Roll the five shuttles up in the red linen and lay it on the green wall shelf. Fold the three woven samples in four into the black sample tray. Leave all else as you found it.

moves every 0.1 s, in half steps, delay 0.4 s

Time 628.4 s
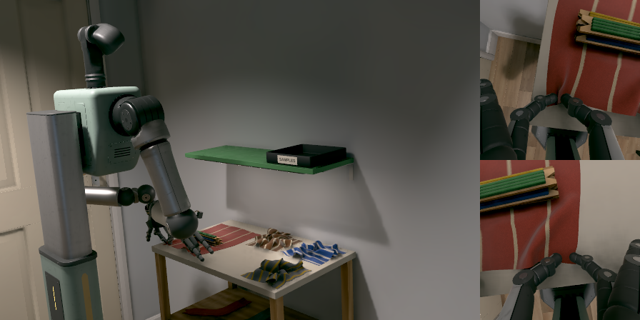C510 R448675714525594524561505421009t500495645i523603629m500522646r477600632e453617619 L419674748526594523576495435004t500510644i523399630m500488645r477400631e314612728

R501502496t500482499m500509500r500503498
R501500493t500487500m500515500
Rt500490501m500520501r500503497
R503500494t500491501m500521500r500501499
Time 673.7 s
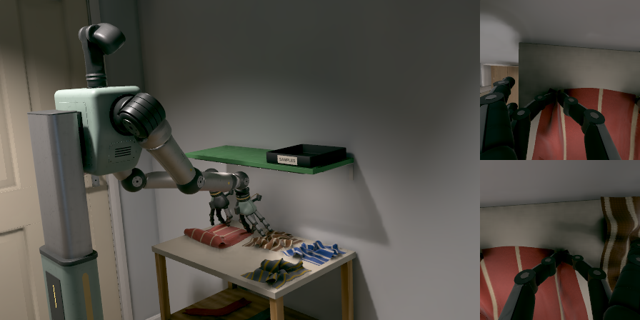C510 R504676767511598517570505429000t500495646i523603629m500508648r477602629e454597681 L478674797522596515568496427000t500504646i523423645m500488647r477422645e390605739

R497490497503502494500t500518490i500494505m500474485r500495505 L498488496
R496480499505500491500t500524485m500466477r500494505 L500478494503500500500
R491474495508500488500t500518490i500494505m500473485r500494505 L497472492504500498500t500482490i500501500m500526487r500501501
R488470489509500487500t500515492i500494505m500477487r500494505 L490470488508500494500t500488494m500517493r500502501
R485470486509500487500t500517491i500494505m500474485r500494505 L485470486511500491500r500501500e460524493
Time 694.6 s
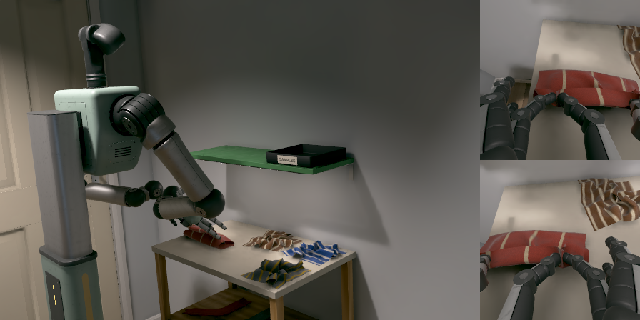C510 R461660730548574546569500428000t500493646i523578645m500509648r477578645e474607639 L439660757549574546569500427000t500505646i523422645m500487647r477422645e329612745

R479516478501500499500t500513494m500481491e465516473 L481514479
R485514484e474512478 L484514482
R491510489e480510484 L490512488
R491508492e483506486 L491508492
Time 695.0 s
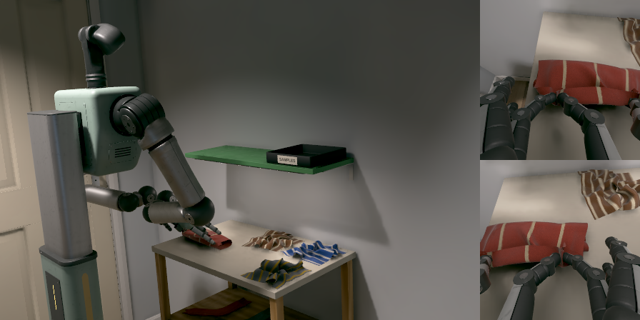C510 R456663726548575546569500428000t500493646i523578645m500509648r477578645e463613633 L433663752549574546569500427000t500505646i523422645m500487647r477422645e325612743

R494504495e488504492
hold
hold
hold
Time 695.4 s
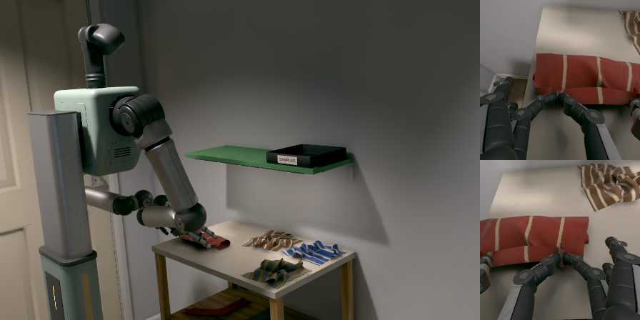C510 R453666723549574546569500427000t500493646i523578645m500509648r477578645e459615629 L431666749549574546569500427000t500505646i523422645m500487647r477422645e324612741

hold
R497500497499500501500 L497500497499500501500
R496500496497500503500e488504492 L496500496497500503500
R494500492496500504500e483506486 L491502495496500504500
R494502489495500506500e483504486 L490502493495500506500
R493502490495500506500e485504489 L490502493495500506500
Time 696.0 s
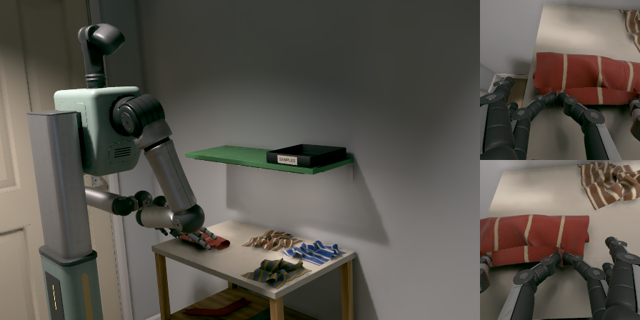C510 R453666723549574546569500427000t500493646i523578645m500509648r477578645e458616629 L431666749549574546569500427000t500505646i523422645m500487647r477422645e324612741

R491504489495500506500e484504491 L491504492493500507500
R491504489495500506500e481506491 L490504490493500507500
R491504489493500507500e480506492 L490504490495500506500
R490504490493500507500e481504494 L490504490493500507500
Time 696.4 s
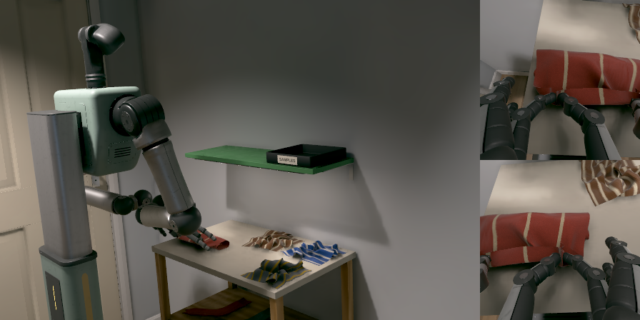C510 R452667721546578543569500428000t500493646i523578645m500509648r477578645e454617626 L429667748546578543569500427000t500505646i523422645m500487647r477422645e323611742

R490504490495500506500e480504495 L490504490493500507500
R491504492495500506500e480504495 L490504490495500506500
R493504490496500504500e480504495 L491504489496500504500
R496502493497500503500e480504495 L494502492497500503500
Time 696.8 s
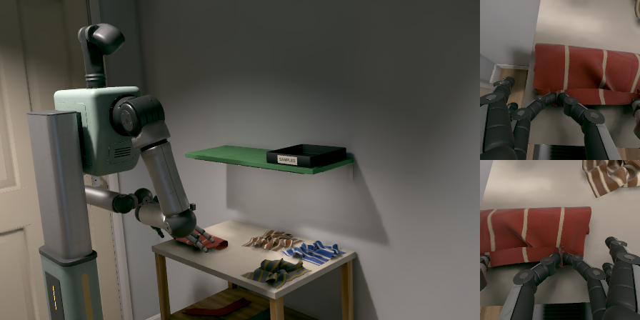C510 R450668719541582539569500428000t500493646i523578645m500509648r477578645e450618624 L427668746542582539569500427000t500505646i523422645m500487647r477422645e323611742

R496502496e483502495 L497502494497500503500
R497500497499500501500e489500498
hold
L499498499
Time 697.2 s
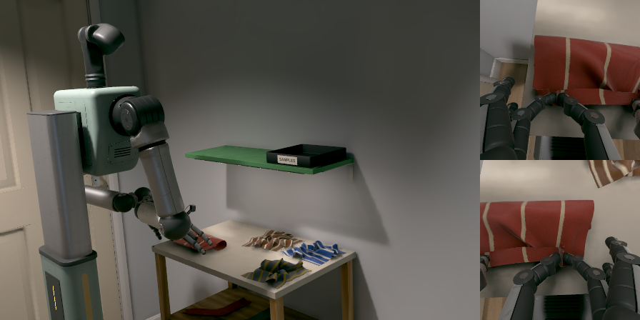C510 R448670718538585536569500428000t500493646i523578645m500509648r477578645e446619623 L425669745538585536569500427000t500505646i523422645m500487647r477422645e322611741

hold
Lt500488494
Rt500508495i500504498m500486493r500503499 Lt500493495i500496498m500513494r500496498
Rt500494498i500514492m500501497r500513493 Lt500508499i500487493m500500498r500486492
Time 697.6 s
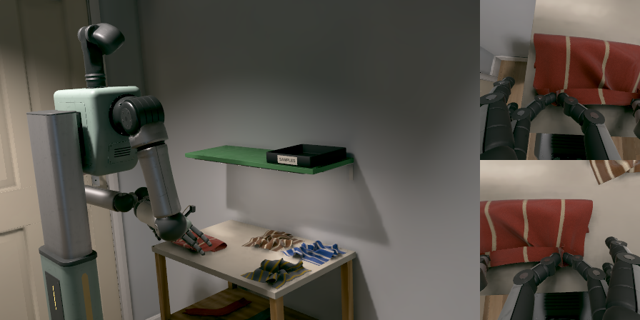C510 R448670717537586536569500428000t500493646i523578645m500509648r477578645e444619622 L425670744537586535569500427000t500505646i523422645m500487647r477422645e322611741

Rt500481499i500518490m500515499r500518490 Lt500520499i500482489m500488499r500482489
Rt500478500i500518488m500519500r500516489 Lt500524500i500483489m500483500r500483489
Rt500481500i500513490m500517501r500512491 Lt500520500i500488491r500488491
Rt500490499r500508493 Lt500511500i500492494r500492494
Rt500496500m500503500 Li500495496m500498500r500495496
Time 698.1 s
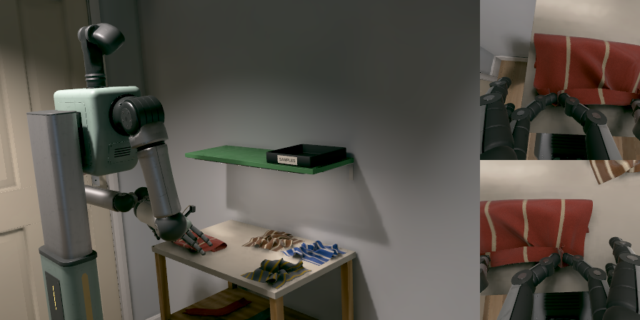C510 R448670717537586536569500428006t500488645i523589639m500512646r477589639e444619622 L425670744537586535569500427007t500511645i523412640m500486646r477411639e322611741

hold
hold
Li500499499
R500496497 L499496499
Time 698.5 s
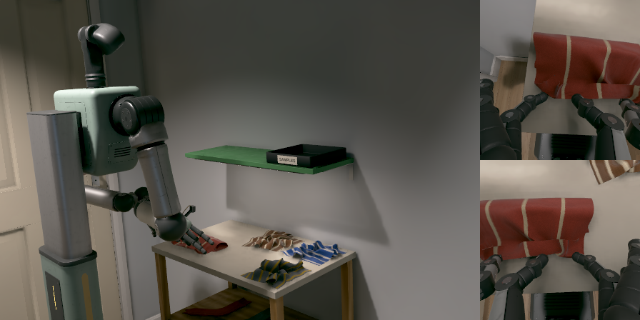C510 R448670717537586536569500428039t500471645i523602630m500528647r477601630e444619622 L425670744537586535569500427040t500529645i523399630m500472647r477398630e322611741

R500492497e487502499 L497492497
R497484497e472504498 L497484497
R497478494e460506499 L496480499
R496476496e443506496 L494478497
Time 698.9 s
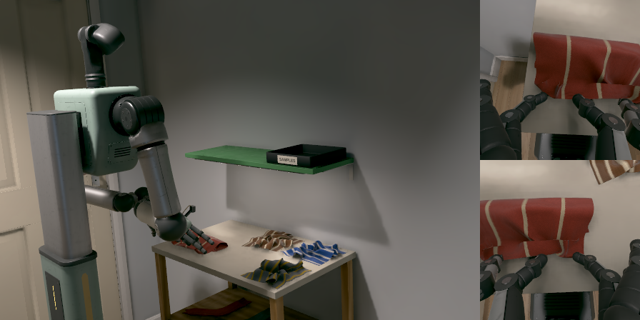C510 R448670717537586536569500428040t500470645i523602629m500528647r477602629e444619622 L424669744537586535569500427040t500529645i523398629m500472647r477398629e322611741

R497476497e422506493 L494476497
R500478494e428502493 L494478497
R501482493e446500496 L496482499
R500486494e463498498 L499486499
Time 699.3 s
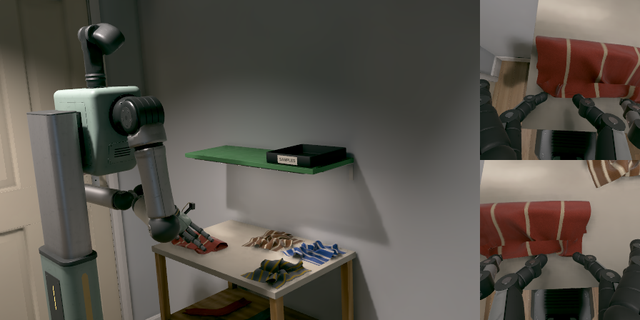C510 R447666717537586536569500428040t500470645i523602629m500528647r477602629e436620622 L424666744538586535569500427040t500529645i523397629m500472647r477398629e323611743

R498490496e472498498 L498492496
R500494497e482500499 L500494497
hold
hold
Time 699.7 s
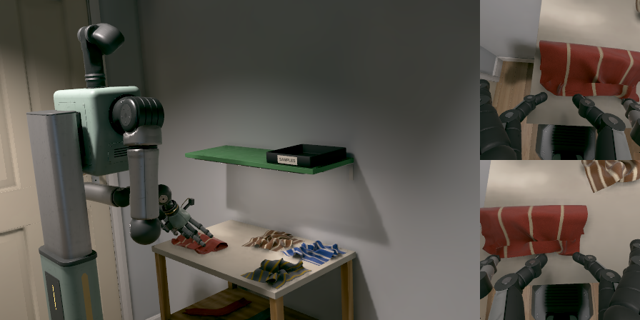C510 R447662716537586535569500428040t500470645i523602629m500528647r477602629e423620621 L423662744538586535569500427040t500529645i523397629m500472647r477398629e326611746

R510492493e488498492 L501498499503506503500
R522484485e475496485 L504496498503512506500
R533478476e465494481 L507494498503516508500
R544476470e458494483 L511492500505518510500
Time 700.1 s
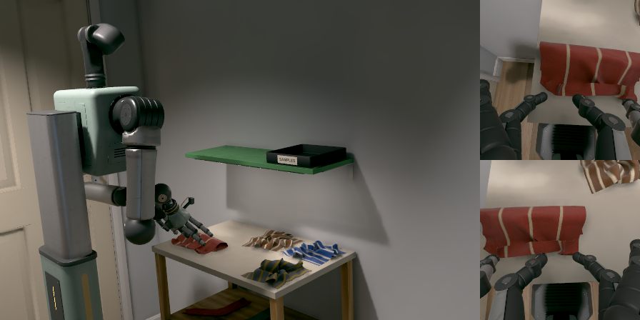C510 R447662716537586535569500428040t500470645i523602629m500528647r477602629e421620621 L423661744537586535569500427040t500529645i523397629m500472647r477398629e327611746

R554476466e460492484 L514492499505522513500
R560474462e463492490 L517490499505526513500e515494522
R561476461e476496497 L515490498505526513500e508492521
R561478461499502501500 L513490498505526513500e507498510
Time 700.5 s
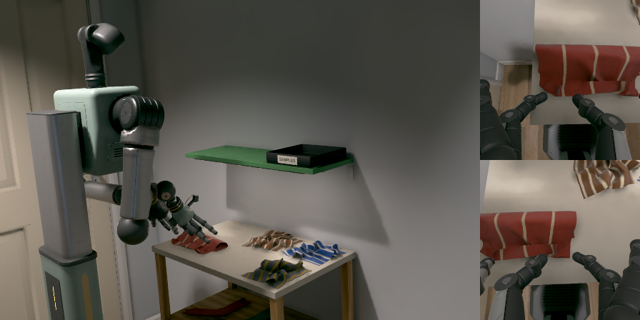C510 R455658711537586535569500428040t500470645i523602629m500528647r477602629e414618618 L425660744536587533560506420040t500529645i523397629m500472647r477398629e330610749

R564480461 L515488498505526513500e508502497
R565482462499500501500 L517490497505526513500
R567484461497500503500 L517490497506526514500
R565486462496500502500 L514490497506526514500
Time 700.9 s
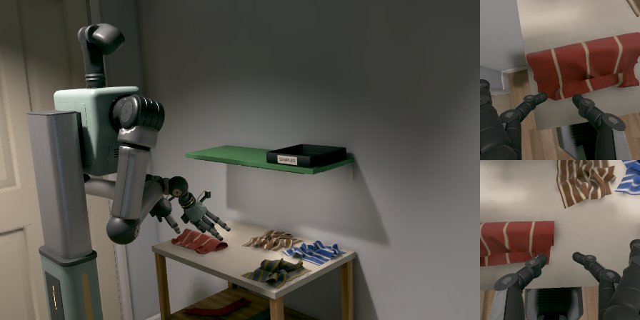C510 R468653703536586535569500428040t500470645i523602629m500528647r477602629e410618617 L428659745534589530542514411040t500529645i523397629m500472647r477398629e332609754

R558488470 L513492501503522511500
R549490477499500501500 L511494500502518510500
R533494479e518498495 L506494497502514507500
R521496487499500501500e510500493 L503494497502510504500
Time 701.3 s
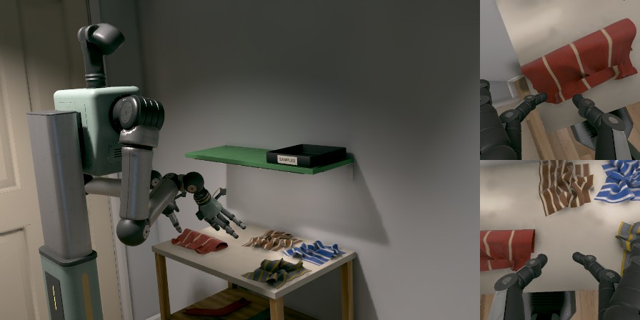C510 R482649695535587534569500428040t500470645i523602629m500528647r477602629e419619616 L432657744530591528522522405040t500529645i523397629m500472647r477398629e336609754

R510498493 L501496499
R503498497
hold
hold
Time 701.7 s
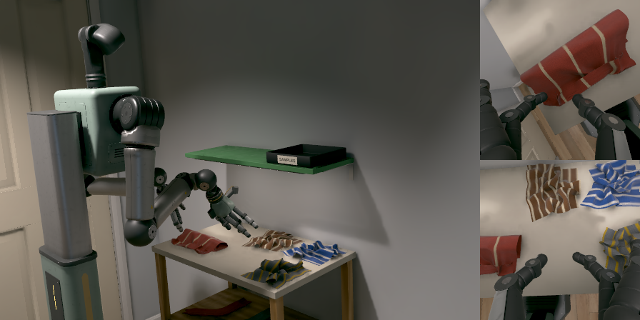C510 R491648691534588533569500428040t500470645i523602629m500528647r477602629e422619615 L433656744527593525510524403040t500529645i523397629m500472647r477398629e337611751

R499500499 Lm500499500
Lt500507502i500504503m500493502r500504503
Lt500522504i500513510m500479504r500513510
Lt500537502i500522515m500464502r500521514
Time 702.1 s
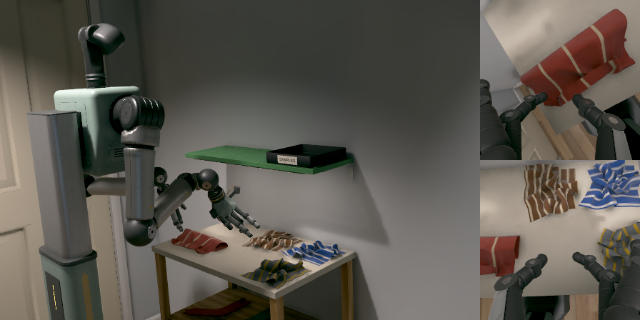C510 R491648691534588533569500428040t500470645i523602629m500528647r477602629e422619615 L433656745527593525509524403040t500529645i523397629m500472647r477398629e337611751

Lt500537499i500524514m500464498r500523513
Lt500529496m500477497r500517509
Lt500516496m500487497
Lt500508497m500494498
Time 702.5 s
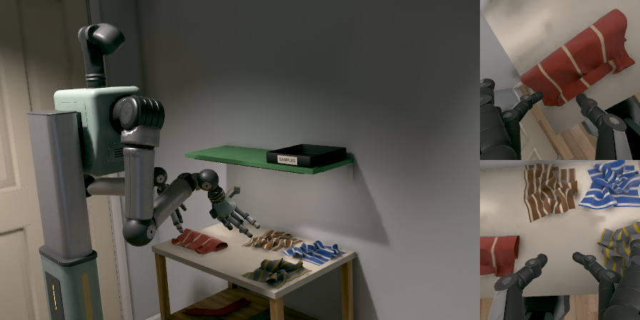C510 R491648691534588533569500428040t500470645i523602629m500528647r477602629e421619616 L433656745527593525509524403077t500547649i523409638m500452651r477409638e337611751

hold
Lt500501499i500503500m500500499r500503500
L503498497501504501500t500496499i500506500m500504500r500506500
L507498498502508504500t500493500i500509500m500508500r500508500
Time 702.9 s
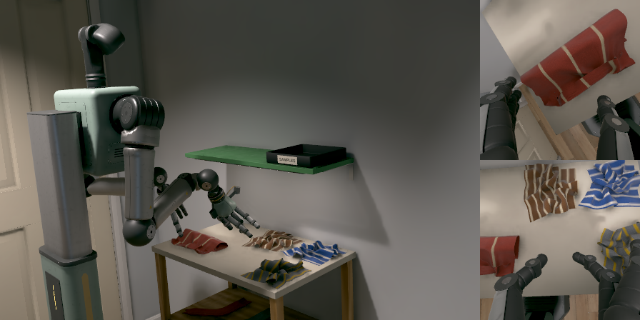C510 R491648691534588533569500428040t500470645i523602629m500528647r477602629e421619616 L434656745527593525509524403126t500573646i523425646m500428647r477425647e337611751

L511498500500512506500t500490500i500510500m500510500r500509500
L514500499499516507500t500490500i500510500m500510500r500510500
L515500498499520507500t500492500i500510500m500510500r500511500
L517498499500520508500t500493499i500510500m500511499r500510499
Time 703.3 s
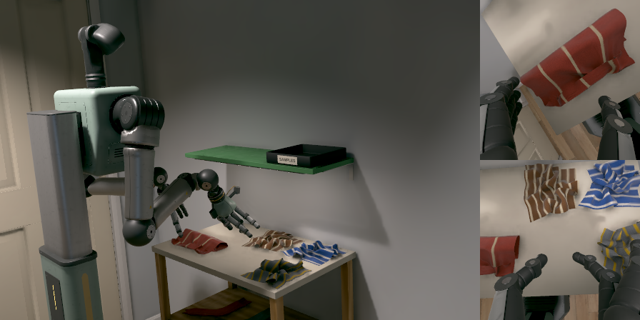C510 R491648691534588533569500428040t500470645i523602629m500528647r477602629e421619616 L434656745527593525506524403122t500570645i523432647m500431647r477432647e338611751

L516498501499520510500t500494499i500511500m500511500r500511500
L517498502499522510500t500494499i500511500m500511500r500511500
L517500499500522508500t500493500i500512500m500511500r500511500
L517500499500520508500t500492500i500505500m500505500r500510500
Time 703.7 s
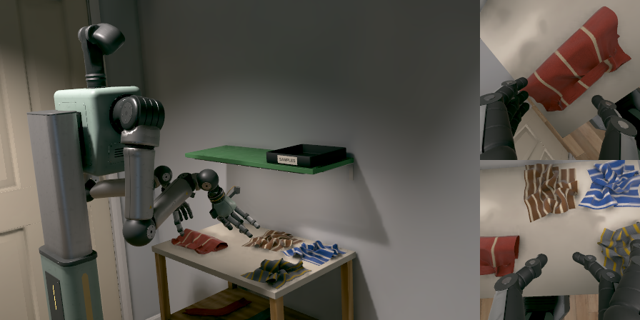C510 R491648691534588533569500428040t500470645i523602629m500528647r477602629e421619616 L438656744524595521491524403098t500560646i523444647m500444647r477445647e341615743

L518500501499520507500t500491500i500505500m500505500r500505500
L517500502497520509500t500490500i500504500m500504500r500503500
L516500501499522510500t500494500i500501500m500501500r500501500
L516500501500522508500i500503500m500503500r500504500
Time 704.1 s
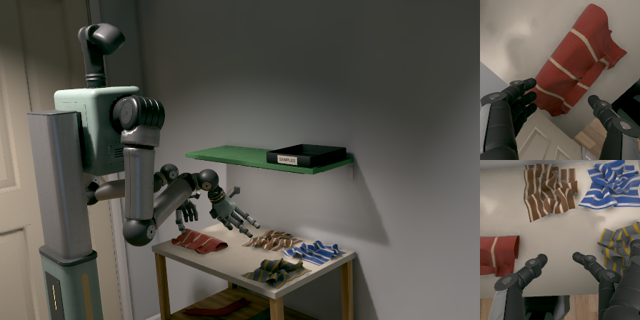C510 R491648691534588533569500428040t500470645i523602629m500528647r477602629e421619616 L442656745520596517474522406079t500553645i523457647m500457647r477457647e346617738

L516500501500520508500t500501500i500501500m500501500r500501500
L516500501500520508500t500498500
L514500502500520508500t500499500i500501500m500501500r500500499
L516502501497522509500t500490499i500505499m500505499r500505499
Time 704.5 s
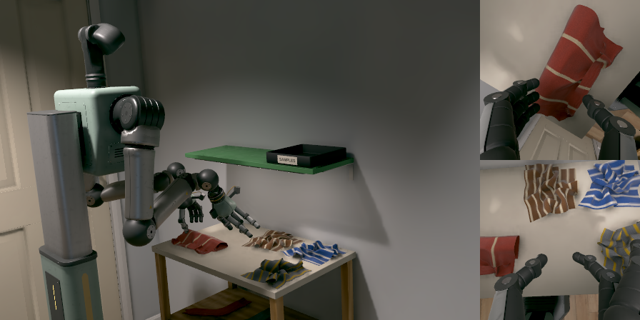C510 R491648691534588533569500428040t500470645i523602629m500528647r477602629e421619616 L446657745516598513457518411069t500546645i523459647m500459647r477460647e352618734

L514504502496520510500t500499500i500501500m500501500r500499500
L514508502495518509500t500499500r500499500
L514512502492520509500t500501500r500497500
L513516501492520509500t500499500i500498500m500499500
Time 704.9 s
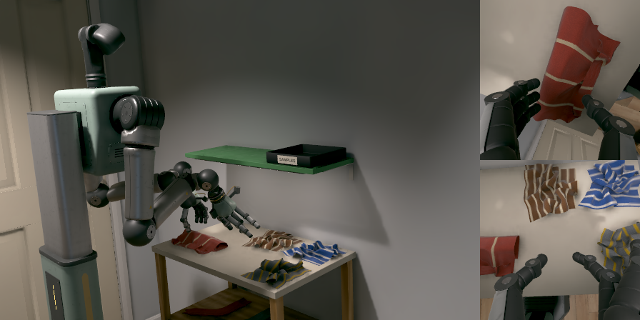C510 R491648691534588533569500428040t500470645i523602629m500528647r477602629e421619616 L449657746511599510443514419065t500543645i523461646m500461646r477462646e358618732

L511516502495518509500i500499500r500499500
L509516503496514507500
L506510503496510504500
L504506501497506503500
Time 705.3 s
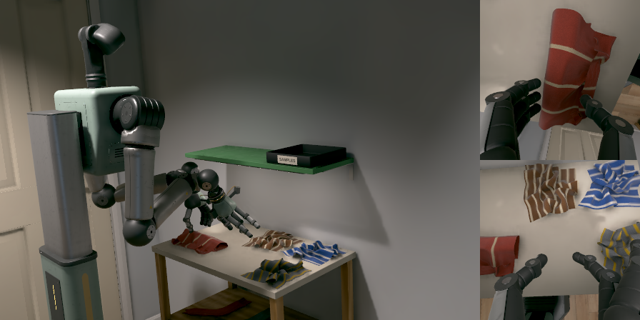C510 R491648691534588533569500428040t500470645i523602629m500528647r477602629e421619616 L453660746504600503431505428063t500542645i523461647m500461647r477461646e365618728

hold
hold
hold
hold
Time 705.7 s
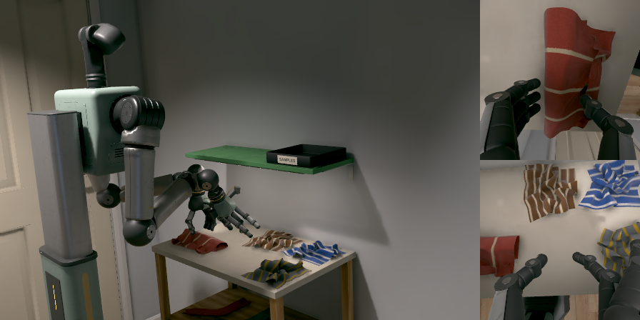C510 R491648691534588533569500428040t500470645i523602629m500528647r477602629e421619616 L454663747500600500425500434063t500541645i523461646m500461646r477461646e369617726

hold
L497500500
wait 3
L499504499
L500510500
L499518501
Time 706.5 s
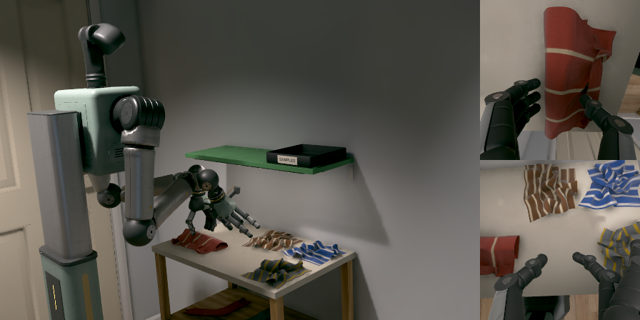C510 R491648691534588533569500428040t500470645i523602629m500528647r477602629e421619616 L454663747500600500425500434063t500541645i523461646m500461646r477461646e369617726

L497524500
L499524499
L499524499
L500522500
L500518500
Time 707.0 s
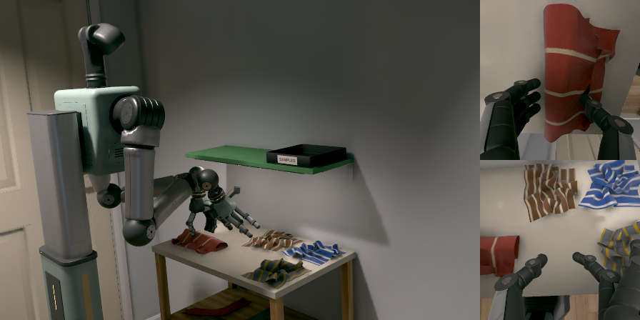C510 R491648691534588533569500428040t500470645i523602629m500528647r477602629e421619616 L454667747500600500425500434063t500541645i523461646m500461646r477461646e369617724

L500512500
L497510500
hold
hold
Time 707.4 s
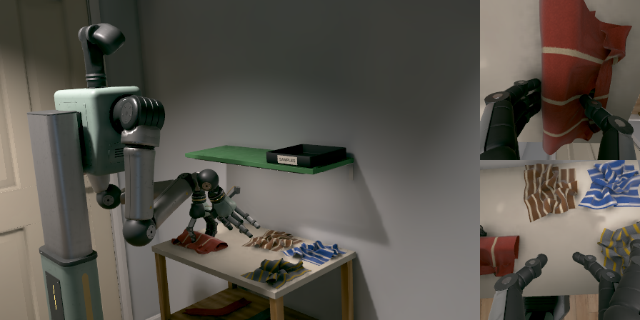C510 R491648691534588533569500428040t500470645i523602629m500528647r477602629e421619616 L455672747500600500425500434063t500541645i523461646m500461646r477461646e370617723

hold
Lt500497500i500502500m500502500r500502500
Lt500494500i500506500m500506500r500506500
Lt500491500i500509500m500509500r500509500
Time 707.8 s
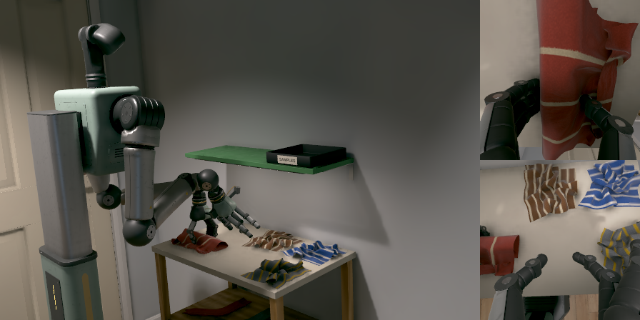C510 R491648691534588533569500428040t500470645i523602629m500528647r477602629e421619616 L454674747500600500425500434063t500541645i523461646m500461646r477461646e370617722

Lt500488500i500511500m500511500r500511500
Lt500488500i500512500m500512500r500512500
Lt500499499i500512500m500512500r500512500
Lt500498499i500502500m500501500r500501500
Lt500492498i500502499m500502499r500502499
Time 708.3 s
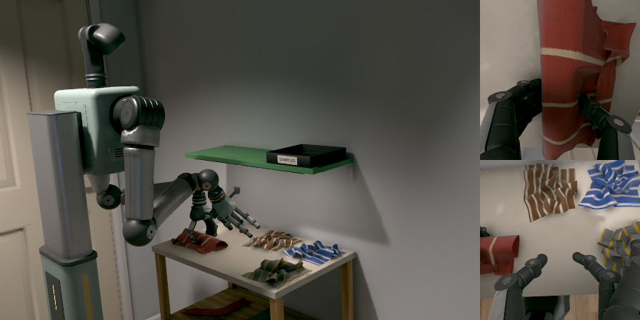C510 R491648691534588533569500428040t500470645i523602629m500528647r477602629e421619616 L455674747500600500425500434053t500538645i523467647m500467647r477467646e370617722

Lt500489499
Lt500489499i500503499m500503499r500503499
L500500500t500491499i500503499m500503499r500503499
Lt500491499
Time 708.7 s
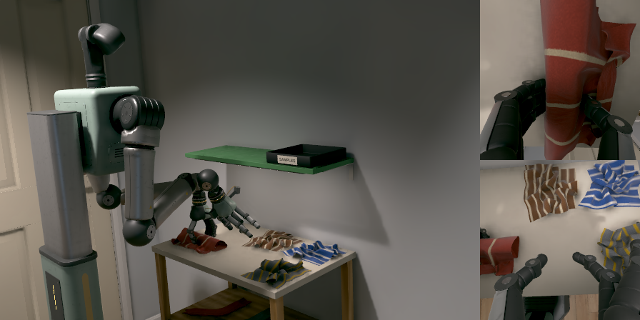C510 R491648691534588533569500428040t500470645i523602629m500528647r477602629e421619616 L455674747500600500425500434053t500541645i523470647m500470647r477470647e370617722

L500500500
hold
hold
L499500501
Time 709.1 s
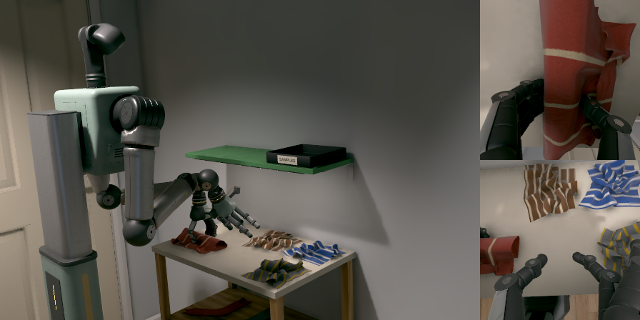C510 R491648691534588533569500428040t500470645i523602629m500528647r477602629e421619616 L455674747500600500425500434053t500539645i523468647m500469647r477468647e370617722

hold
hold
hold
hold
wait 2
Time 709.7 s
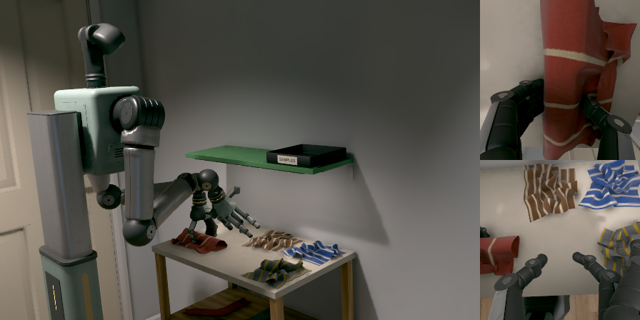C510 R491648691534588533569500428040t500470645i523602629m500528647r477602629e421619616 L455674748500600500425500434053t500539645i523468647m500469647r477468647e370617722

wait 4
L499496499
L499490499
L497486497
L496482496t500490499
L494478497i500504500
L497476497t500492498i500504499m500504499r500504499
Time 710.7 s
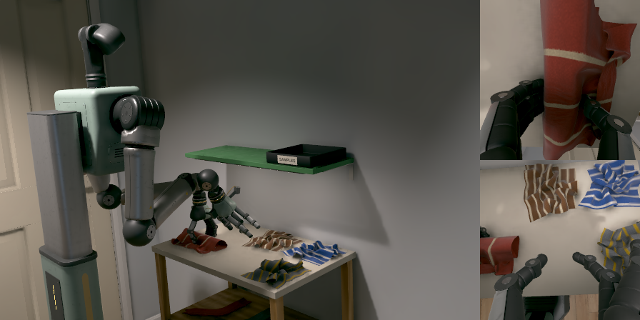C510 R491648691534588533569500428040t500470645i523602629m500528647r477602629e421619616 L455673748500600500425500434053t500539645i523468647m500468647r477468646e370617723

L496478496t500492498i500505499m500505499r500505499
L496478496t500492498i500506499m500506499r500505499
L494478497t500493499m500505500r500505500
L494478497t500493499i500505500m500505500r500505500
